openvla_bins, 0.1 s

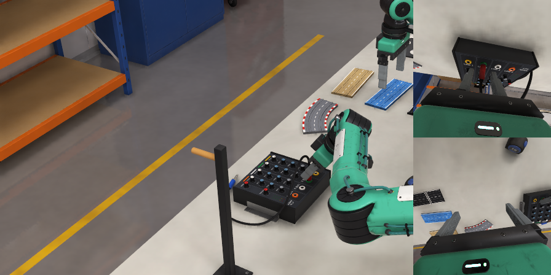R 513 -174 1900, 8 84 53, -58 47 -66, 110. L 279 89 1840, -39 55 74, -58 47 -66, 40. Camera 1162, -8 -84 -53

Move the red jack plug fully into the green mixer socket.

128 128 128 128 128 128 255 134 120 116 128 128 128 93
